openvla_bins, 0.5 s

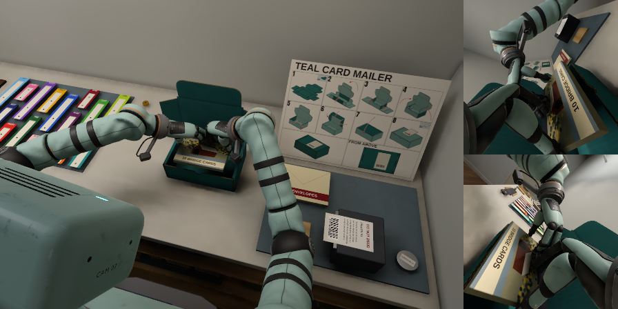R -51 -33 862, -15 45 88, -81 -57 15, 52, tips 10 -19 100, 18 46 105, 4 47 105. L -100 -40 867, 30 26 92, -95 19 26, 52, tips 10 18 100, 18 -47 105, 4 -46 105. Base. Camera 1617, -2 -62 -79

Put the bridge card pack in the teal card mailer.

126 126 129 128 128 128 116 128 128 128 128 128 128 128 128 128 126 126 130 128 128 128 117 128 128 128 128 128 128 128 128 128 128 128 128
